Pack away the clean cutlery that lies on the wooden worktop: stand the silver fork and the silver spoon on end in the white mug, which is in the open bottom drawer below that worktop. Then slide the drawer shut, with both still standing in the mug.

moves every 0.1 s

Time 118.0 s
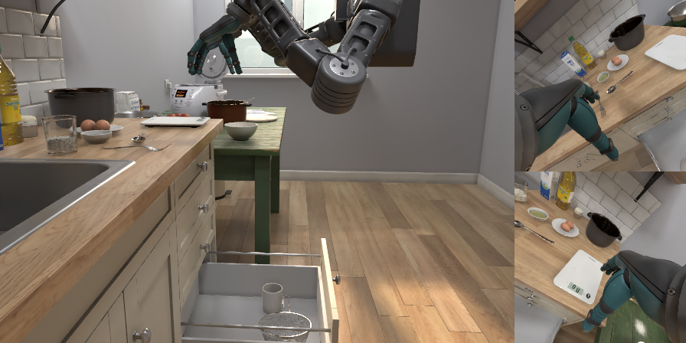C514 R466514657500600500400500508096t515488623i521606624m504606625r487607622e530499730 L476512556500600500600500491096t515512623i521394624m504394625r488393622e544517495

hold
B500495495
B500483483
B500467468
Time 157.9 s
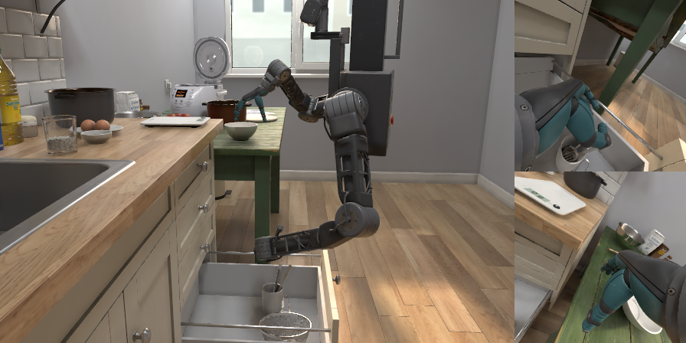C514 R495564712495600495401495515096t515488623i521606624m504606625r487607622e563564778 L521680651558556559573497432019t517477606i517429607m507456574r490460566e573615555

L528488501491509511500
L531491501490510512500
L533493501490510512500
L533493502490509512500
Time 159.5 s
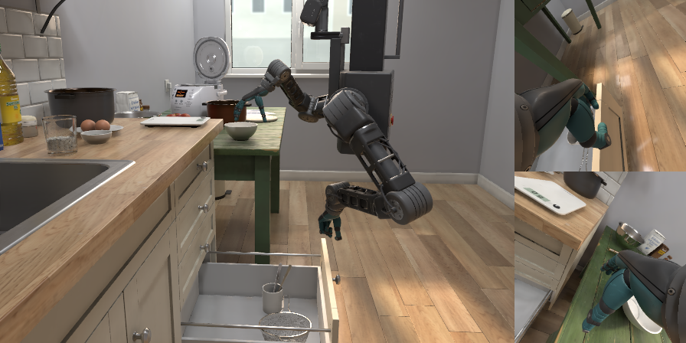C514 R495564712495600495401495515096t515488623i521606624m504606625r487607622e563564778 L575669650510598485533483407019t517477606i517429607m507456574r490460566e607600551

L532496500489510513500
L528499498489510513500
L522504495489509513500e508496504
L515512491489508513500e496503500
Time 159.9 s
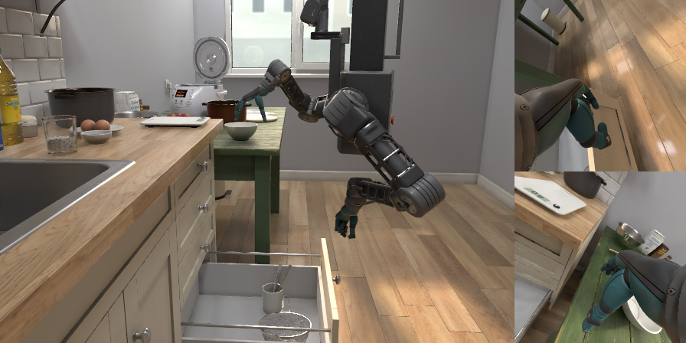C514 R495564712495600495401495515096t515488623i521606624m504606625r487607622e562563778 L586669648488594470524473407019t517477606i517429607m507456574r490460566e615596554

L506519487490508513500e493506500
L498525483490508513500
L494530481489508513500
L492533479489508513500
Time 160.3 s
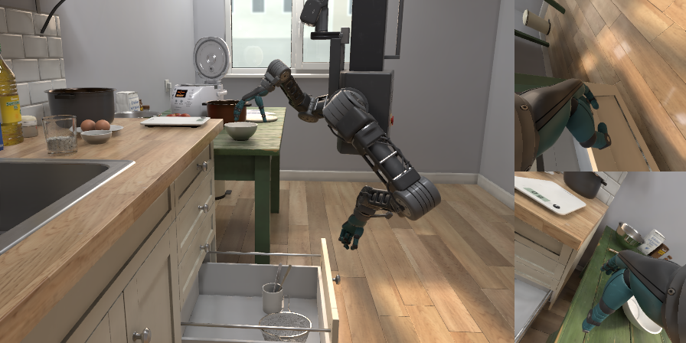C514 R495564712495600495401495515096t515488623i521606624m504606625r487607622e562564778 L586679641466584458520463409019t517477606i517429607m507456574r490460566e612599554

L490534479489507513500
L489535479489507513500
L491533480490507512500
L495520488494505507500
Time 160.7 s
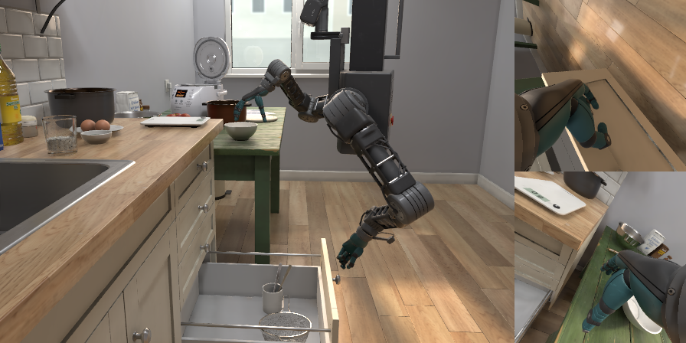C514 R495564712495600495401495515096t515488623i521606624m504606625r487607622e562564778 L581693632446568450518452414019t517477606i517429607m507456574r490460566e609603556

L498506496
L500500500
hold
L499500500
L492500501
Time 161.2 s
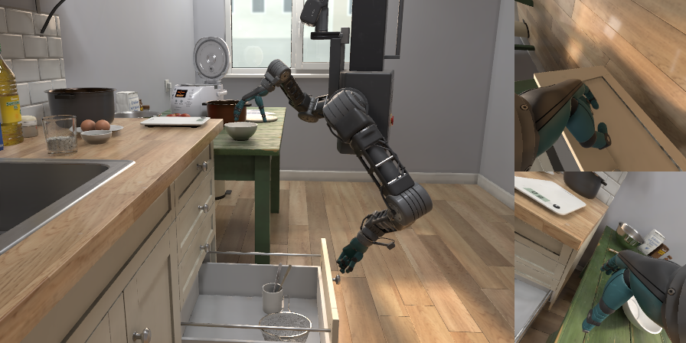C514 R495564712495600495401495515096t515488623i521606624m504606625r487607622e562564778 L580694631444566450518451415019t517477606i517429607m507456574r490460566e608603557

L485500502
L479499503
L477499502500499500500
L475499502
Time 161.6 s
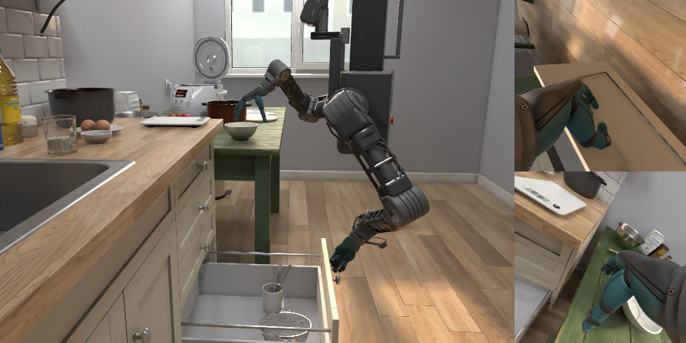C514 R495564712495600495401495515096t515488623i521606624m504606625r487607622e562564778 L572694632444566450518451415019t517477606i517429607m507456574r490460566e606605557

L473499503
L462500503
L454500504500499500500r500500501
L450499504
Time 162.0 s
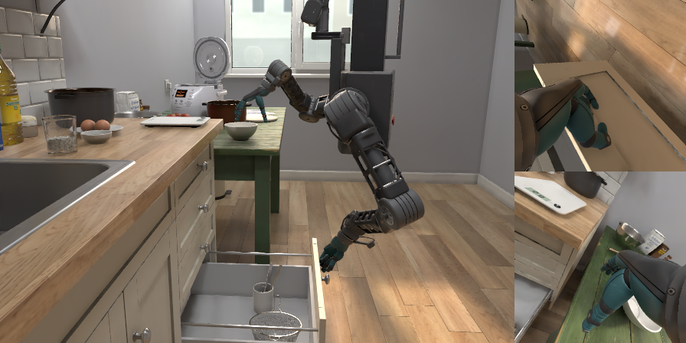C514 R496564712495600495401496515096t515488623i521606624m504606625r487607622e562564778 L561694633444566450517451415019t517477606i517429607m507456574r490460565e601608557

L450499504r500499502
L450500504e476512504
L449500504
L446499505
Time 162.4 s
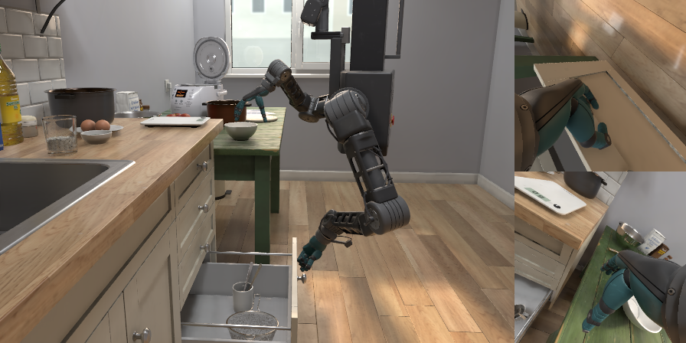C514 R496564712495600495401496515096t515488623i521606624m504606625r487607622e563563778 L541694634444566450517451415019t517477606i517429607m507456574r490460566e592613559

L445499505
L445499505
L446499505
L447499505
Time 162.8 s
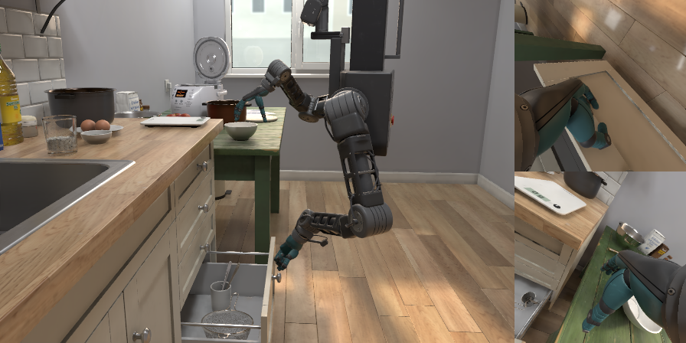C514 R496564712495600495401495515096t515488623i521606624m504606625r487607622e563563778 L519694636444566450517450415019t517477606i517429607m507456574r490460566e581617563

L447499505
L447499505
L446499505
L446499505r500499501
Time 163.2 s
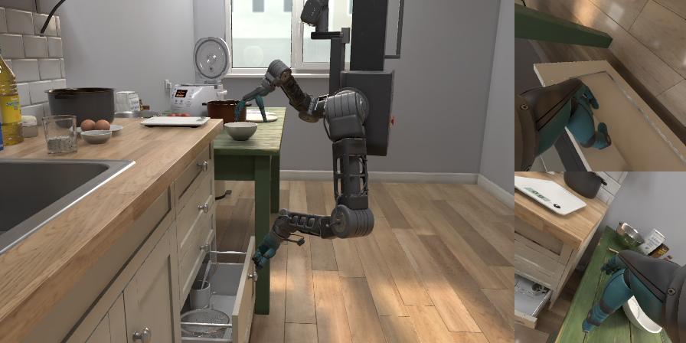C514 R496564712495600495401495515096t515488623i521606624m504606625r487607622e563563778 L499694638444566450517450415019t517477606i517429607m507456574r490460566e569620568

L447499505
L451499505
L455499505
L460499504
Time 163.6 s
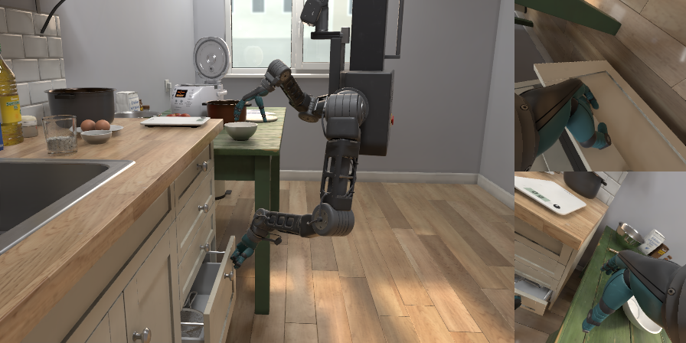C514 R495564712495600495401495515096t515488623i521606624m504606625r487607622e563563778 L479694640444566450517450415019t517477606i517429607m507456574r490460566e557622574

L464499504501499500500
L468499503
L472498503
L482498502
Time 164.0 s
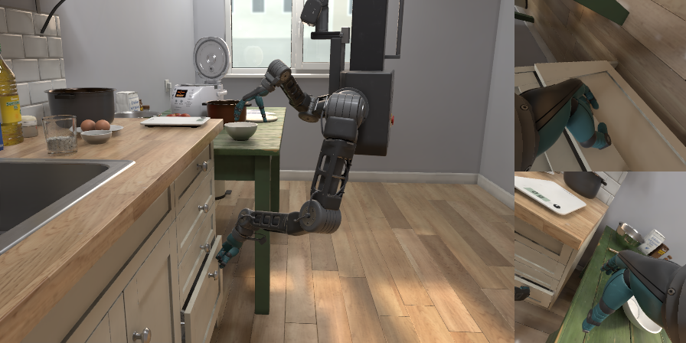C514 R496564712495600495401495515096t515488623i521606624m504606625r487607622e563563778 L466694641444566450518451415019t517477606i517429607m507456574r490459567e548621578

L492499501
L499501500
Lr500500499
Lr500501499
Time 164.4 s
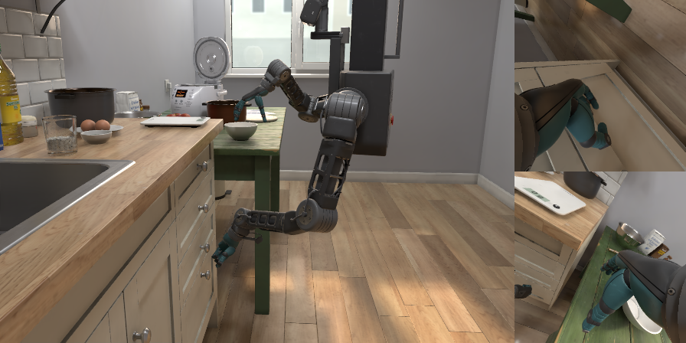C514 R495564712495600495401495515096t515488623i521606624m504606625r487607622e563563778 L464694641444567450518451415019t517477606i517429607m507456574r490459567e547621579

hold
hold
L519497498t499505500i499494500
L539494497
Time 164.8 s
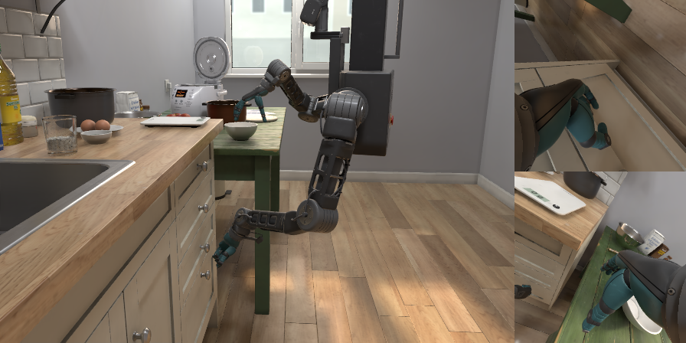C514 R495564712495600495401495515096t515488623i521606624m504606625r487607622e563563778 L466693641444567450518451415021t517478606i517428607m507456574r490460566e549621577

L549494495t499504500
L548493496
L545492497499501500500t500501500
L541492497
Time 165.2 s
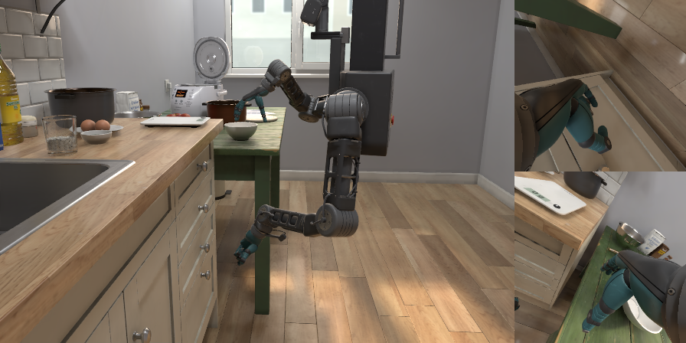C514 R495564712495600495401495515096t515488623i521606624m504606625r487607622e563563778 L487690639444567450517451415027t516482607i516424607m507456574r490460566e562621569

L526496498
L510499499
hold
hold
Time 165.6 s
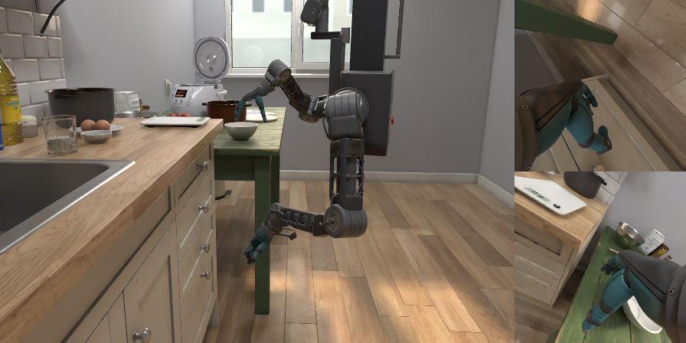C514 R495564712495600495401495515096t515488623i521606624m504606625r487607622e563563778 L494689638444566450517451415028t516482607i516424607m507456574r490460566e566620567

hold
hold
L501501499
hold
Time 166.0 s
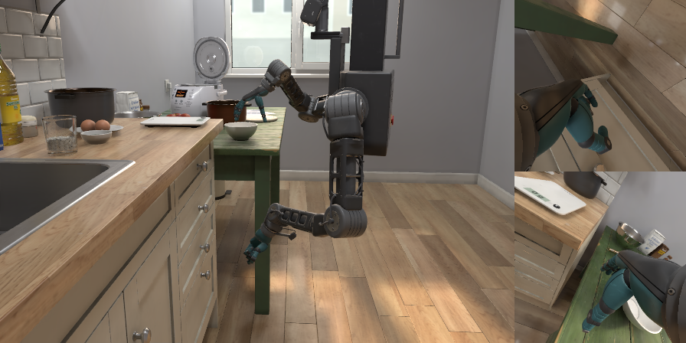C514 R495564712495600495401495515096t515488623i521606624m504606625r487607622e563563778 L494689638444566450517451415028t516482607i516424607m507456574r490460566e566620567

hold
L500500500
hold
hold
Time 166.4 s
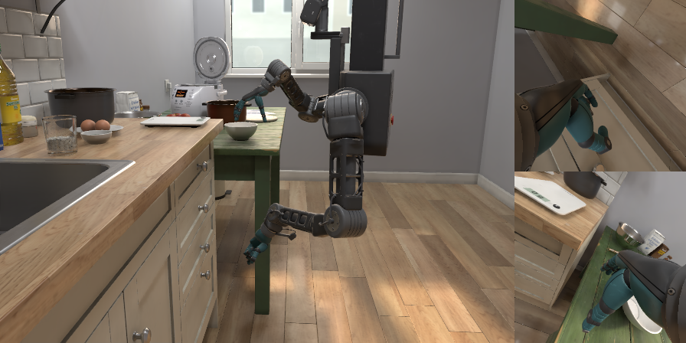C514 R495564712495600495401495515096t515488623i521606624m504606625r487607622e563563778 L494689638444566450517451415028t516482607i516424607m507456574r490460566e566620567

hold
hold
hold
hold
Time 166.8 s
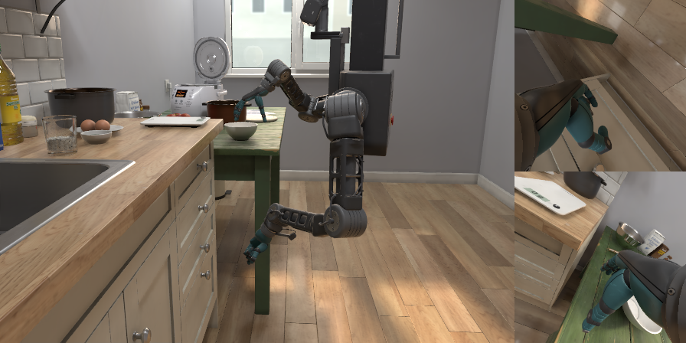C514 R495564712495600495401495515096t515488623i521606624m504606625r487607622e563563778 L494689638444566450517451415028t516482607i516424607m507456574r490460566e566620567

hold
hold
